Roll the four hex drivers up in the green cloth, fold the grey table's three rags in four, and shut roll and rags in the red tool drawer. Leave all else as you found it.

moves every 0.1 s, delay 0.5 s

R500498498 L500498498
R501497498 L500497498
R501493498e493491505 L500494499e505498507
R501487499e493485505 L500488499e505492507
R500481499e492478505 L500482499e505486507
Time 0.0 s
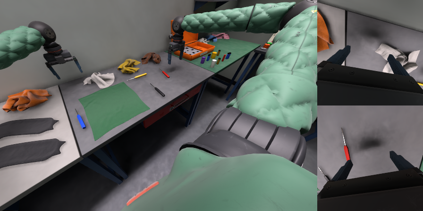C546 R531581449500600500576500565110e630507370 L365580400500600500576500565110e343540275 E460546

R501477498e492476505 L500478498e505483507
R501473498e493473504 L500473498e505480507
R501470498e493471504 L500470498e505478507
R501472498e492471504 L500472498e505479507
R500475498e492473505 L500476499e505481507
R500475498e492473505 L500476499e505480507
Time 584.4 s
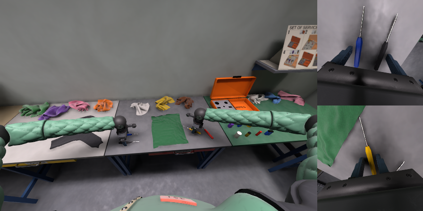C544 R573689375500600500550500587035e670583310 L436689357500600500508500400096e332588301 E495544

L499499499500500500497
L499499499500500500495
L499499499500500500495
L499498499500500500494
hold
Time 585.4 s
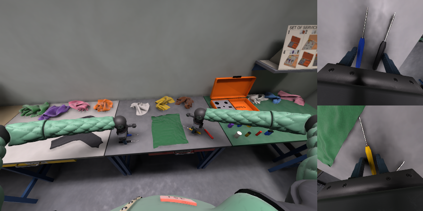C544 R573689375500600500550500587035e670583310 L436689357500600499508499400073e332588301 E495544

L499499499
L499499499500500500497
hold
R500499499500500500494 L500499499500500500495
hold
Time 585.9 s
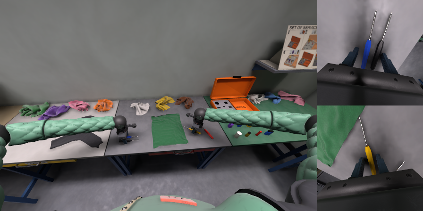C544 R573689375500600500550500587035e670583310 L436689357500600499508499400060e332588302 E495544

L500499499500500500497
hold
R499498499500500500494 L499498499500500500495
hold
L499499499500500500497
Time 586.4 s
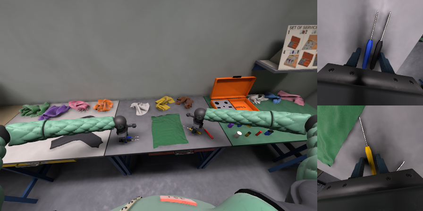C544 R574689375500600500550500587029e670583310 L436689357500600500508500400052e332588302 E495544

hold
R500499499500500500494 L500499499500500499495
hold
L499499499500500500497
hold
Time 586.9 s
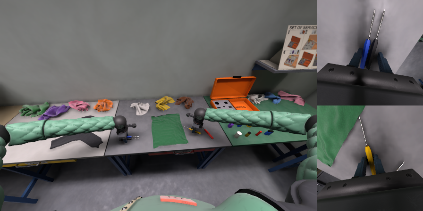C544 R573689375500600500550500587023e670583310 L436689357500600499508500400041e332588302 E495544

R499498499501500500495 L499499499501500500495
hold
L500499499500500500496
L500499499
R500499499500500499495
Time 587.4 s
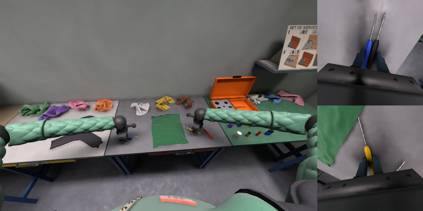C544 R574689375500600500550500587017e670583310 L436689357500600499508499400033e332588302 E495544

hold
R499498499 L499499499500500500506
hold
L499499499500500500505
hold
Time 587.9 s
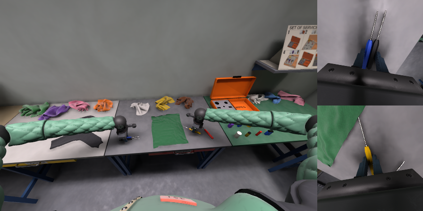C544 R573689375500600501550500587016e670583310 L436689357500600499508499400031e332588301 E495544

hold
hold
hold
hold
hold
hold
hold
hold
hold
L500499499
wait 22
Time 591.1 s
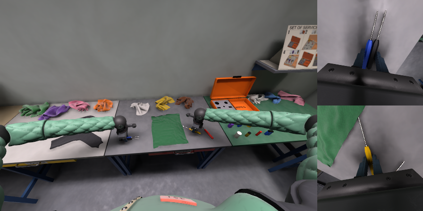C544 R573689375500600501550499587015e670583310 L436689357500600499508499400031e332589302 E495544

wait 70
R500495499500501500500 L499495499
R500491499 L500491499
R501484500500502500500 L501485500
R502479500500504500500 L503482501e502493507
R503480501500509500500 L506483502e504493510
R504486502500514500500 L510489503
R504490504500518500500e499498503 L514493506
R504492505500519500500e498498504 L518495508
R504492506500519500500 L523495510
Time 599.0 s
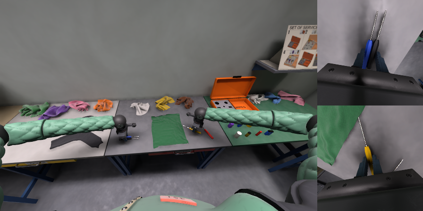C544 R574685375500600500552500585015e671581309 L437685357500600500508500400031e332586302 E495544

R504493506500519500500 L526496511
R505493507500519500500 L529496512
R505494508500520500500 L530496514
R505495508500519500500 L531496515
R503495508500519500500 L532497514
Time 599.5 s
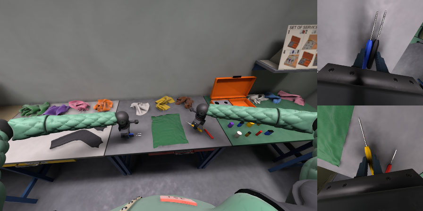C544 R576679377500600500573500568015e672579308 L444681360500600499508499400031e337586309 E495544

R503495508500519500500 L531498514e530506526
R503496508500519500500 L530498513e529505524
R503496508501519500500 L528497513e528505522
R502496507501519499500 L528497512e527506520
R501497506500519499500 L526498512e526506518
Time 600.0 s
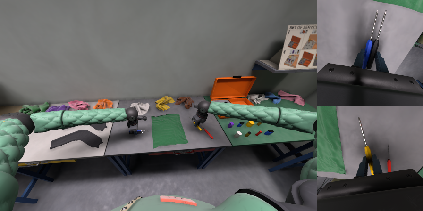C544 R579677381500600500592500539015e672579307 L459679367500600499508499400031e349590320 E495544

R500497506500519500500 L527499512e528506518
R501497506500519500500 L527499512
R502497506500519500500 L527499512
R501497505500519500500 L528499512
R500497505500520500500e495503507 L528500513
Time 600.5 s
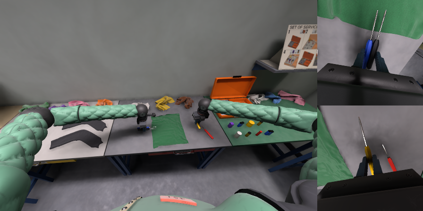C544 R580676385500600500600500506015e671580308 L474679374500600499508499400031e361592330 E495544

R500497505501519500500 L528500512
R501497506501519500500 L527500512
R501498505500519500500 L525500511
R500497505500519500500 L524500510e529502513
R499497506500519500500 L522500509
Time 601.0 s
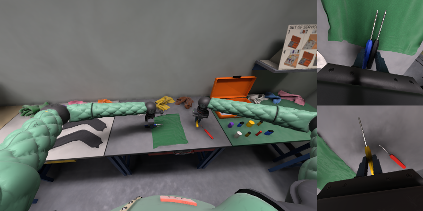C544 R581675389500600500596500472015e671581308 L488680381500600499508499400031e375595338 E495544

R499497505500519500500 L519500509
R499498505500519500500 L516500506
R499497505500519499500 L513501505
R499498505500520499500e494503508 L510501503
R499498504500519500500 L506502502
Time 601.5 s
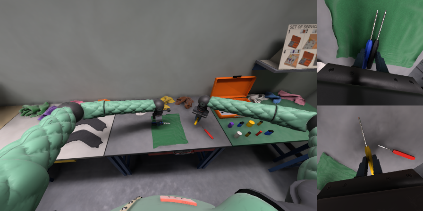C544 R581675392500600500581500441015e670582309 L502680387500600499508499400031e387596344 E495544

R498498504501519500500 L505504501
R496498504501519500500 L504506500
R495498504500519500500 L503507500
R495498504500519500500 L502508500
R495498503500518500500 L502508499
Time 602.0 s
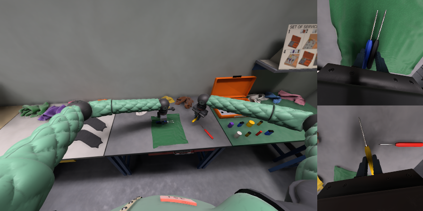C544 R581675395500600499556499417015e668583311 L509682391500600499508499400031e394598346 E495544

R495499502500515500500 L501507499
R496498501500510500500 L500504499
R498498500500506500500 L499502499
L499500499
R499498499
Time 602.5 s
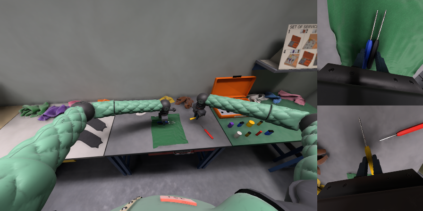C544 R579674398500600500525500403015e666586312 L511686391500600499508499400031e397600346 E495544

hold
hold
hold
hold
hold
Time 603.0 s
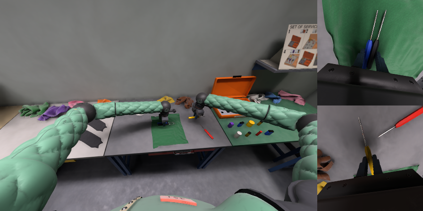C544 R578675398500600499512499401015e666587312 L511688391500600499508499400031e397601346 E495544

L499497499
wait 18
L500499499500500500510
hold
L499498499500500500507
hold
L499498499
hold
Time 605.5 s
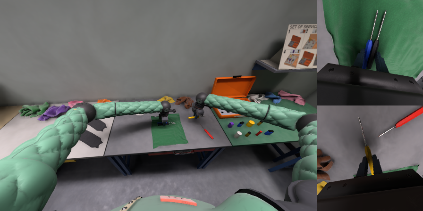C544 R578675398500600499512499401015e666587312 L511688391500600499508499400031e397601346 E495544

R499498499500501499500
L499495499
R497498499500501500500 L499490499
R494498500500502500500 L498482499
R491498500501503500500 L497478498
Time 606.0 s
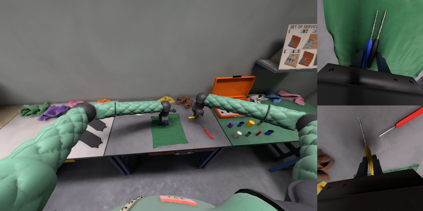C544 R578675398500600499512499401015e666587312 L511688391500600499508499400038e397601346 E495544

R486498500 L493478499e496489503
R482499500500501500500 L488481500
R476499500e484508517 L479484504
R473499501e483508518 L472487505
R470499501e481509519 L464489507
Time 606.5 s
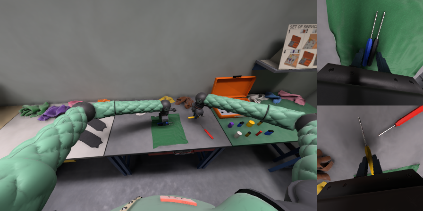C544 R577675399500600499509499400015e665587313 L511683391500600499508499400038e396599346 E495544

R469500500e479512519 L462489507
R467501499e478512519 L461490507
R466501499 L461491508
R467500500 L465493506
R467500500 L467494505500500500497
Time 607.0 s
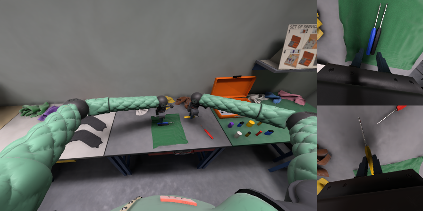C544 R566675400500600500508500400015e659590320 L502675393500600499508499400038e386593345 E495544

R466500500 L469494504
R464501500e472511521 L469494504
R462501500e471510521 L470494504e485493493
R461501500e469511521 L470494504
R462501500e469512519 L471494504
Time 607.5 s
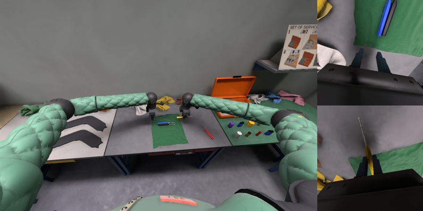C544 R551676400500600499508499400015e650595328 L483672397500600499508499400038e373589339 E495544

R464502500e469512518 L472495503
R466503499e470512516 L472495503
R468505499e470511515 L473496503
R472506498 L474497503
R476508498 L476498503
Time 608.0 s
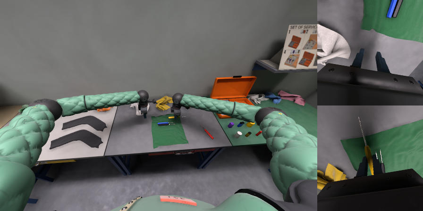C544 R532677400500600499508499400015e637600336 L469669400500600499508499400035e363585334 E495544

R483514498 L480499502
R488518498 L483499501
R494516498 L490498501
R496511498 L494498500
R499504499 L498498500
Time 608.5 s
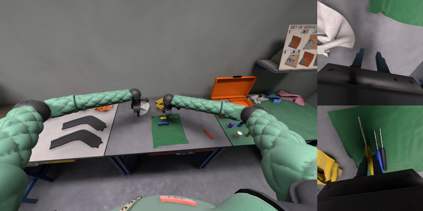C544 R517680400500600499508499400015e626605342 L455668402500600499508499400035e356583328 E495544

R500500499
hold
hold
hold
hold
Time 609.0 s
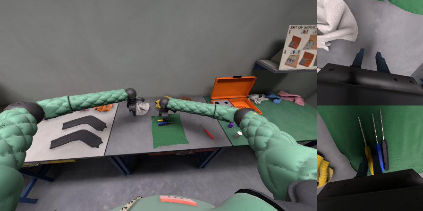C544 R512688400500600499508499400015e622609342 L449668403500600499508499400035e353582326 E495544

R502498500 L501499499
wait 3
R500499499500500500510
hold
R500499499500500500505
hold
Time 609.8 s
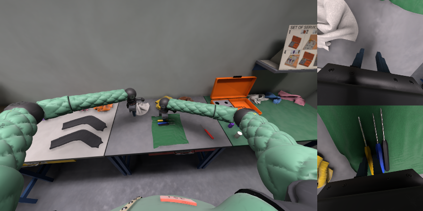C544 R512688400500600499508499400015e622609342 L449668403500600499508499400035e353582326 E495544

hold
hold
hold
hold
R500497499
R501493499
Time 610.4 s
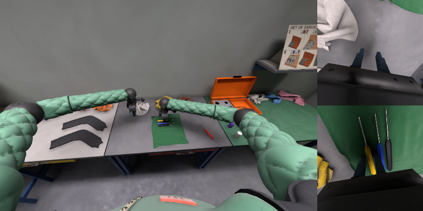C544 R512688400500600499508499400020e622609342 L449668403500600499508499400035e353582326 E495544

R501488499
R502482499500499500500e499492505
R503479499500496500503e501489505
R507481498500490500500e505489503
R512487495500485500500e507491501
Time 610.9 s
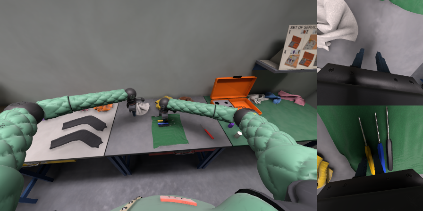C544 R512688400500600499508499400020e622609342 L449668403500600499508499400035e353582326 E495544

R519490493500482500500e513491497
R524491491500481500500e517490494 L501498499
R529492488500481500500e522488491
R532493487500481500503
R536494486500481500500
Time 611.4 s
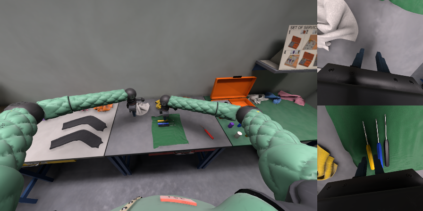C544 R514680400500600499518499402023e627603343 L449668403500600499508499400035e353582326 E495544

R538495484500481500500
R540496483500481500500
R540496483499481500503e528485481
R540496483499481500500e527484481
R539496485500482500500e525485481
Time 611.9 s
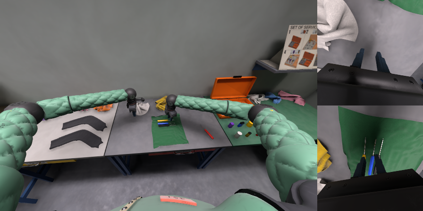C544 R528676395500600500549500413026e640596337 L449668403500600499508499400035e353582326 E495544

R537498485500482500500
R535498486500481500500
R533499486500481499500
R532499486500481499503
R532499486500481500500
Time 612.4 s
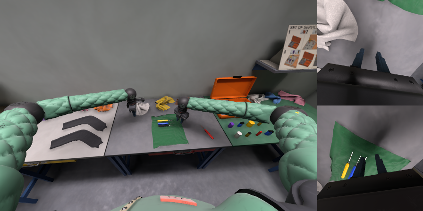C544 R548675387500600500575500434029e656588325 L449668403500600499508499400035e352582327 E495544

R534499486499481500500
R534499486499481500500
R534498486500481500500e515486481
R534499487500482500500
R532499488500482500500
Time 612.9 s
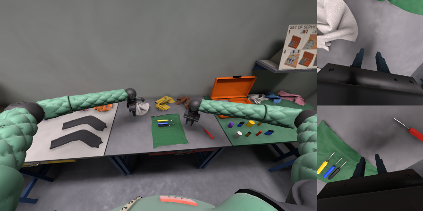C544 R566674380500600500593500463033e668581312 L449668403500600499508499400035e352582327 E495544

R531500487500481499500
R529499488501481499503
R527500490500481500500
R525501491500482500500
R521503493500483500500
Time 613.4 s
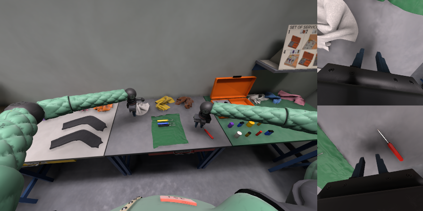C544 R583675374500600500600500496032e678574300 L449668403500600499508499400035e352582327 E495544

R516506494500485500500
R509509497500490500500
R505510498500494499500
R502506499
R500501499500499500500
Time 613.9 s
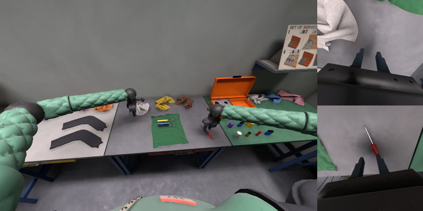C544 R598676369500600500596500529035e683569290 L448668404500600499508499400035e352582327 E495544

hold
hold
hold
hold
R499498499
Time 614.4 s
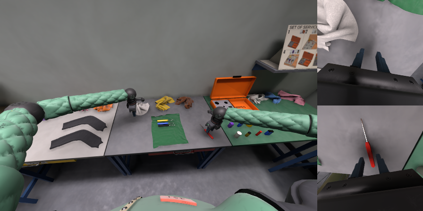C544 R602680368500600500591500542035e684570289 L448668404500600499508499400035e352582327 E495544

R498498499
hold
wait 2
R499500499
R499503499
R499508500
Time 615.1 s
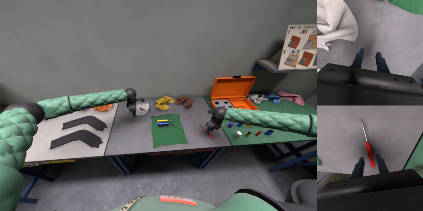C544 R601680368500600500591500542035e684570289 L448668403500600499508499400035e352582327 E495544

R499512500500501500497e494507511
R499515499e494506512
R499514500
R499510500
R499505499
R499502498
hold
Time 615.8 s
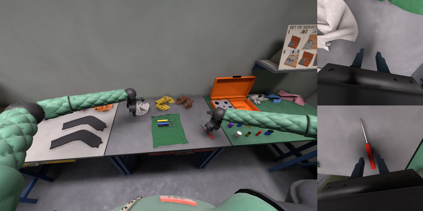C544 R601684369500600500591500541032e682571291 L448668404500600499508499400035e352583327 E495544

hold
R500498499500500499495
hold
hold
R499498499501500500497
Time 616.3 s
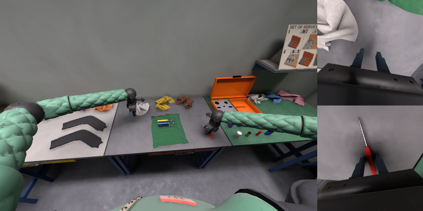C544 R601689369500600500591500541032e682572292 L448668403500600499508499400035e352582327 E495544

R499498499501500500495
R499498499500500500495
R499498499500500500495
R499498499500500500497
R500499499500500500495
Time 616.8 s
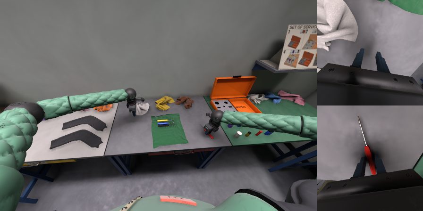C544 R601689369501600500591500541024e682572292 L448668403500600499508499400035e352582327 E495544

hold
R499499499500500500495
R499499499
hold
hold
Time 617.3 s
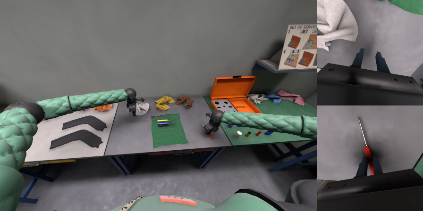C544 R601689369500600500591500541016e682572292 L448668403500600499508499400035e352582327 E495544

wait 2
R499494499
R499489499
R498482500500501500500
R496479501500502500500
R493480502500508500500
R490487501500515500500
R486491501500518500500
R483492502500519500500
